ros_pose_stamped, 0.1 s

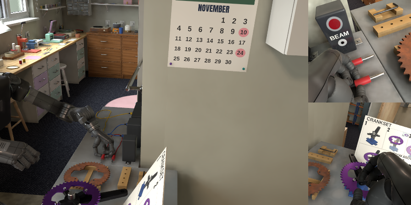R 424 -348 1022, 34 38 -86, 94 -13 31, 7, tips 17 31 106, 18 62 108, 6 44 74, -10 40 66, -22 39 60. L 576 5 837, 0 -42 -91, -100 -1 0, 3, tips 18 -33 106, 18 -59 108, 7 -43 74, -10 -41 66, -21 -39 59. Base. Camera 873 -1157 1578, -6 93 -36, 100 8 4
right_pose: {position: {x: 0.4244, y: -0.3481, z: 1.0218}, orientation: {x: -0.704, y: -0.658, z: -0.264, w: 0.026}}
right_gripper: {position: 0.0068}
right_thumb: {thumb_x: 0.0175, thumb_y: 0.0312, thumb_z: 0.1063}
right_index: {index_x: 0.0182, index_y: 0.0624, index_z: 0.1081}
right_middle: {middle_x: 0.0064, middle_y: 0.0437, middle_z: 0.0742}
right_ring: {ring_x: -0.0096, ring_y: 0.0401, ring_z: 0.0658}
right_little: {little_x: -0.0216, little_y: 0.0391, little_z: 0.0595}
left_pose: {position: {x: 0.5759, y: 0.0053, z: 0.8365}, orientation: {x: 0.692, y: -0.689, z: 0.154, w: 0.152}}
left_gripper: {position: 0.0029}
left_thumb: {thumb_x: 0.0175, thumb_y: -0.0333, thumb_z: 0.1063}
left_index: {index_x: 0.0182, index_y: -0.0593, index_z: 0.1081}
left_middle: {middle_x: 0.0066, middle_y: -0.0431, middle_z: 0.0739}
left_ring: {ring_x: -0.0101, ring_y: -0.0407, ring_z: 0.0659}
left_little: {little_x: -0.0211, little_y: -0.0393, little_z: 0.0595}
base: {forward: 0.0000, left: 0.0000, turn_left: 0.000}

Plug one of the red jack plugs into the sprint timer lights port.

right_pose: {position: {x: 0.4246, y: -0.3480, z: 1.0217}, orientation: {x: -0.704, y: -0.659, z: -0.264, w: 0.025}}
right_gripper: {position: 0.0069}
right_thumb: {thumb_x: 0.0170, thumb_y: 0.0313, thumb_z: 0.1063}
right_index: {index_x: 0.0182, index_y: 0.0622, index_z: 0.1081}
right_middle: {middle_x: 0.0063, middle_y: 0.0437, middle_z: 0.0744}
right_ring: {ring_x: -0.0097, ring_y: 0.0401, ring_z: 0.0654}
right_little: {little_x: -0.0214, little_y: 0.0391, little_z: 0.0596}
left_pose: {position: {x: 0.5760, y: 0.0053, z: 0.8364}, orientation: {x: 0.691, y: -0.689, z: 0.154, w: 0.152}}
left_gripper: {position: 0.0004}
left_thumb: {thumb_x: 0.0195, thumb_y: -0.0481, thumb_z: 0.0977}
left_index: {index_x: 0.0213, index_y: -0.0446, index_z: 0.0985}
left_middle: {middle_x: 0.0066, middle_y: -0.0431, middle_z: 0.0715}
left_ring: {ring_x: -0.0101, ring_y: -0.0407, ring_z: 0.0635}
left_little: {little_x: -0.0211, little_y: -0.0393, little_z: 0.0575}
